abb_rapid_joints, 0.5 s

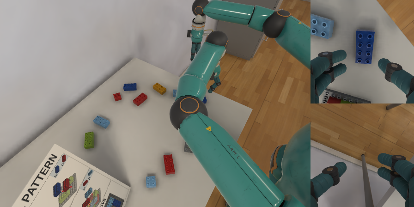R joints 111 64 -71 56 94 -93 -106, 655 -345 64, -3 3 -100, -54 84 4, 46, tips 0 -32 146, 12 31 147, -12 31 147. L joints 124 12 -71 65 -92 96 -54, 488 -155 63, 1 3 -100, -69 -73 -3, 46, tips 0 32 146, 12 -31 146, -12 -31 147. Torso joints 330. Base. Camera 292 353 640, 43 -44 -79, -76 -65 -5
T_ROB_R: MoveAbsJ [110.5,63.7,-70.5,55.6,94.0,-93.5,-105.8], vmax, fine, tool0;
T_ROB_R: g_MoveTo 45.6;
T_ROB_R: Set_thumb [0.0,-32.1,145.6];
T_ROB_R: Set_index [11.5,30.6,146.8];
T_ROB_R: Set_middle [-11.5,30.6,146.8];
T_ROB_L: MoveAbsJ [123.9,11.9,-70.8,65.1,-92.4,95.9,-53.9], vmax, fine, tool0;
T_ROB_L: g_MoveTo 46.2;
T_ROB_L: Set_thumb [0.0,32.2,145.8];
T_ROB_L: Set_index [11.5,-30.8,146.2];
T_ROB_L: Set_middle [-11.5,-31.4,147.0];
Set_torso [329.6];
Set_base [0.0,0.0,0.0];

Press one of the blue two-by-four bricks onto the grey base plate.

T_ROB_R: g_MoveTo 45.7;
T_ROB_R: Set_thumb [0.0,-32.3,145.8];
T_ROB_R: Set_index [11.5,30.8,146.8];
T_ROB_R: Set_middle [-11.5,30.9,146.8];
T_ROB_L: MoveAbsJ [120.6,11.5,-72.9,66.3,-94.7,92.4,-53.2], vmax, fine, tool0;
T_ROB_L: g_MoveTo 37.4;
T_ROB_L: Set_thumb [0.0,27.2,145.3];
T_ROB_L: Set_index [11.5,-27.8,146.7];
T_ROB_L: Set_middle [-11.5,-27.4,146.5];
